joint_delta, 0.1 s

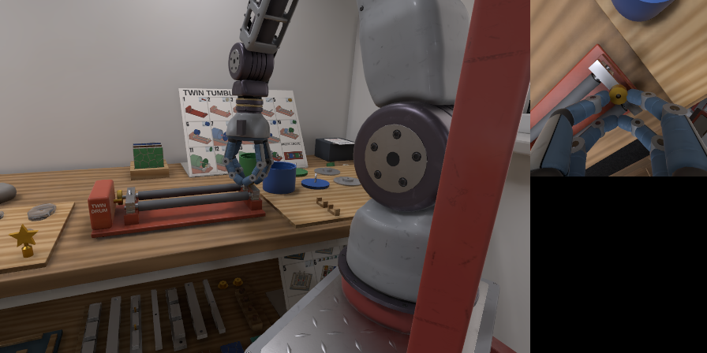R joints 16 15 129 5 38 139, 669 -96 78, -3 7 -100, -94 -35 0, 19, tips 17 -17 147, 18 18 146, -18 5 143, -18 -8 143. Torso joints 382. Base. Camera 205 420 290, 60 -75 -28, -78 -63 3

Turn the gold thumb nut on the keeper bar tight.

R501501499507495588485t501514494i499485494m500496498r500505497 B500500500
